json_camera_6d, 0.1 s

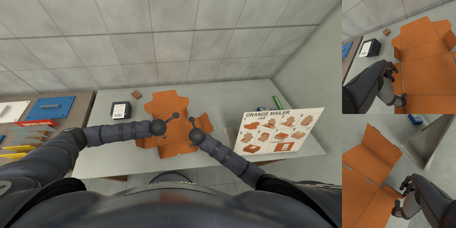R 157 191 730, -27 56 79, 94 -2 34, 18, tips 17 24 106, 17 70 108, 6 43 74, -10 40 66, -22 39 60. L -57 107 710, 21 61 76, 55 57 -61, 43, tips 15 -7 119, 15 -87 120, 6 -44 74, -10 -40 66, -21 -39 60. Base. Head 0 58. Camera 766, 0 -53 -85
{"right": {"position": [0.157, 0.191, 0.730], "rotation": [-0.199, -0.830, 0.520, 0.942, -0.015, 0.336], "gripper": 0.018, "thumb": [0.017, 0.024, 0.106], "index": [0.017, 0.070, 0.108], "middle": [0.006, 0.043, 0.074], "ring": [-0.010, 0.040, 0.066], "little": [-0.022, 0.039, 0.060]}, "left": {"position": [-0.057, 0.107, 0.710], "rotation": [0.811, -0.544, 0.216, 0.547, 0.571, -0.613], "gripper": 0.043, "thumb": [0.015, -0.007, 0.119], "index": [0.015, -0.087, 0.120], "middle": [0.006, -0.044, 0.074], "ring": [-0.010, -0.040, 0.066], "little": [-0.021, -0.039, 0.060]}, "base": [0.000, 0.000, 0.000], "head": [-0.002, 1.011]}

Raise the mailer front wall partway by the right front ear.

{"right": {"position": [0.157, 0.192, 0.730], "rotation": [-0.199, -0.830, 0.520, 0.942, -0.015, 0.336], "gripper": 0.018, "thumb": [0.017, 0.024, 0.106], "index": [0.016, 0.070, 0.108], "middle": [0.006, 0.043, 0.075], "ring": [-0.010, 0.040, 0.067], "little": [-0.021, 0.040, 0.059]}, "left": {"position": [-0.053, 0.102, 0.718], "rotation": [0.892, -0.431, 0.139, 0.415, 0.654, -0.633], "gripper": 0.043, "thumb": [0.015, -0.007, 0.119], "index": [0.015, -0.087, 0.121], "middle": [0.006, -0.043, 0.074], "ring": [-0.010, -0.040, 0.066], "little": [-0.021, -0.039, 0.060]}, "base": [0.000, 0.000, 0.000], "head": [-0.002, 1.011]}
